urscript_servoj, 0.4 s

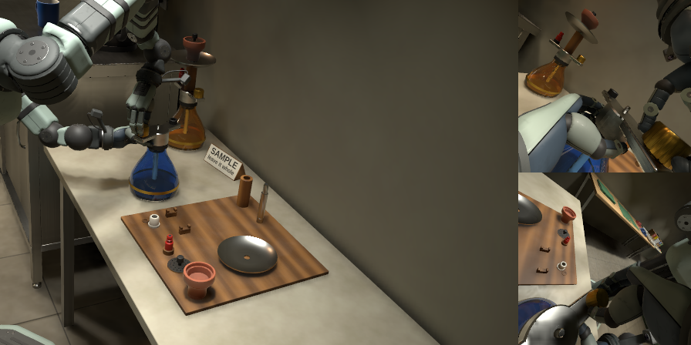R joints 125 9 24 93 55 -66 143, 405 -224 205, 0 -1 -100, -99 -13 0, 22, tips 12 19 104, 19 55 105, 5 54 105, -8 36 47. L joints 62 -3 53 69 -49 22 -17, 469 -233 156, -1 -100 1, -100 1 -1, 50, tips 13 -7 105, 18 -70 105, 4 -70 105, -9 -68 102. Torso joints 726. Base. Camera -751 -937 834, 84 28 -46, 39 -91 15
servoj([2.1832, 0.1608, 0.4175, 1.6210, 0.9664, -1.1455, 2.4885]) # right
rq_move(184) # right
set_thumb([0.012, 0.019, 0.104]) # right
set_index([0.019, 0.055, 0.105]) # right
set_middle([0.005, 0.054, 0.105]) # right
set_ring([-0.008, 0.036, 0.047]) # right
servoj([1.0814, -0.0537, 0.9232, 1.2069, -0.8499, 0.3789, -0.2915]) # left
rq_move(96) # left
set_thumb([0.013, -0.007, 0.105]) # left
set_index([0.018, -0.070, 0.105]) # left
set_middle([0.004, -0.070, 0.105]) # left
set_ring([-0.009, -0.068, 0.102]) # left
set_torso([0.726])
set_base([0.000, 0.000, 0.0000])

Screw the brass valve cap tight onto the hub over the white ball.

servoj([2.1141, 0.4591, 0.6085, 1.5897, 1.0251, -1.1176, 2.9142]) # right
rq_move(182) # right
set_thumb([0.012, 0.020, 0.104]) # right
set_index([0.020, 0.057, 0.105]) # right
set_middle([0.006, 0.055, 0.105]) # right
set_ring([-0.008, 0.035, 0.047]) # right
servoj([1.0784, -0.0546, 0.9220, 1.1986, -0.8353, 0.3738, -0.2819]) # left
rq_move(144) # left
set_thumb([0.015, -0.043, 0.096]) # left
set_index([0.017, -0.049, 0.102]) # left
set_middle([0.003, -0.057, 0.102]) # left
set_ring([-0.009, -0.063, 0.102]) # left
set_base([0.000, 0.000, -0.0002])
